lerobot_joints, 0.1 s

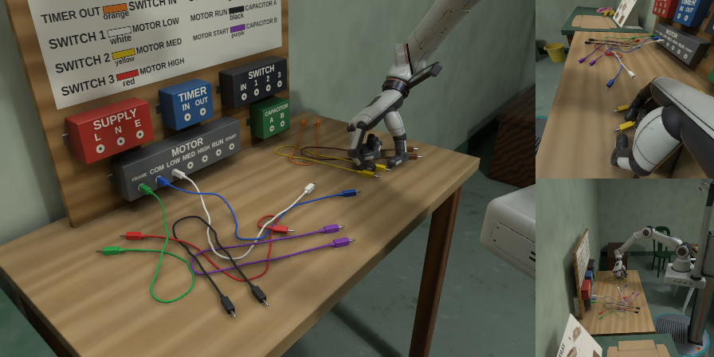R joints 13 65 70 9 94 -130, 583 12 -1, -47 9 -88, 17 99 0, 15, tips 25 41 155, 24 93 157, 9 62 105, -14 57 93, -30 55 84. Torso joints 576. Base. Camera -145 654 497, 79 -37 -48, -44 -90 -4
{"j1.pos": 12.8, "j2.pos": 64.7, "j3.pos": 70.3, "j4.pos": 8.6, "j5.pos": 93.6, "j6.pos": -129.9, "grip.pos": 11, "thumb_x.pos": 24.5, "thumb_y.pos": 41.1, "thumb_z.pos": 154.6, "index_x.pos": 24.1, "index_y.pos": 93.1, "index_z.pos": 157.0, "middle_x.pos": 9.0, "middle_y.pos": 62.0, "middle_z.pos": 105.4, "ring_x.pos": -14.3, "ring_y.pos": 57.2, "ring_z.pos": 93.4, "little_x.pos": -30.1, "little_y.pos": 55.3, "little_z.pos": 84.4, "t1.pos": 576.2, "forward.pos": 0.0, "left.pos": 0.0, "turn_left.pos": 0.0}

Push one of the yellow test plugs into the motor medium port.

{"j1.pos": 12.7, "j2.pos": 64.7, "j3.pos": 70.5, "j4.pos": 8.6, "j5.pos": 93.1, "j6.pos": -129.8, "grip.pos": 11, "thumb_x.pos": 24.6, "thumb_y.pos": 41.2, "thumb_z.pos": 154.6, "index_x.pos": 24.0, "index_y.pos": 92.5, "index_z.pos": 156.6, "middle_x.pos": 8.9, "middle_y.pos": 62.1, "middle_z.pos": 105.4, "ring_x.pos": -14.3, "ring_y.pos": 57.1, "ring_z.pos": 93.4, "little_x.pos": -30.0, "little_y.pos": 55.7, "little_z.pos": 83.6, "t1.pos": 576.1, "forward.pos": 0.1, "left.pos": -0.1, "turn_left.pos": 0.0}
